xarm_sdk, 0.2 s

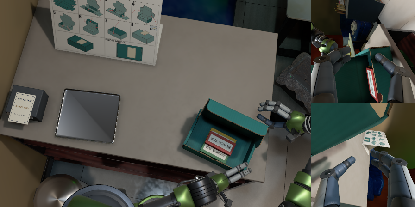R 578 -105 165, 8 96 -26, 33 22 92, 36, tips 0 -27 146, 12 26 146, -12 26 146. L 368 -98 97, 66 -63 -41, -30 29 -91, 58, tips 0 38 146, 12 -37 147, -12 -37 147. Base. Camera 134 137 1365, 28 9 -96, 33 -94 0
right.set_servo_cartesian([577.9, -104.9, 164.9, 105.9, -17.2, 170.1])
right.set_gripper_position(242)
right.move_thumb(0.0, -27.2, 145.6)
right.move_index(11.5, 25.9, 146.2)
right.move_middle(-11.5, 25.8, 146.4)
left.set_servo_cartesian([368.0, -97.8, 96.8, -114.4, 0.0, -133.9])
left.set_gripper_position(393)
left.move_thumb(0.0, 38.3, 146.1)
left.move_index(11.5, -36.9, 146.6)
left.move_middle(-11.5, -37.5, 146.9)
base.move(0.0, 0.0, 0.0)

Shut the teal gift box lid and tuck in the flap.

right.set_servo_cartesian([577.8, -104.8, 164.6, 106.0, -17.1, 170.0])
right.set_gripper_position(241)
right.move_thumb(0.0, -26.8, 145.8)
right.move_index(11.5, 26.0, 146.2)
right.move_middle(-11.5, 26.5, 146.4)
left.set_servo_cartesian([375.9, -103.0, 99.2, -114.4, 0.1, -133.8])
left.set_gripper_position(389)
left.move_thumb(0.0, 37.6, 146.2)
left.move_index(11.5, -36.6, 147.0)
left.move_middle(-11.5, -37.4, 147.0)
